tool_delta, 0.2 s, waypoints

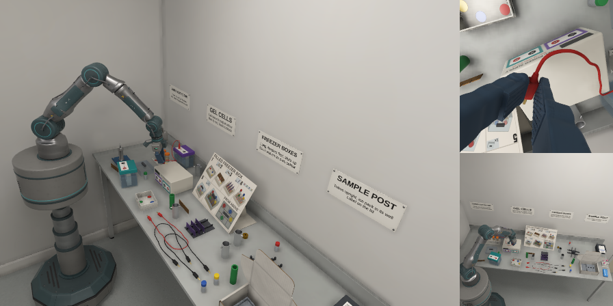R -337 846 1501, 12 98 13, 2 -14 99, 11. Base. Camera 1920, 4 45 89, 100 -8 0

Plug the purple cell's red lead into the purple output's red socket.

R517499517490505486489 B500500500
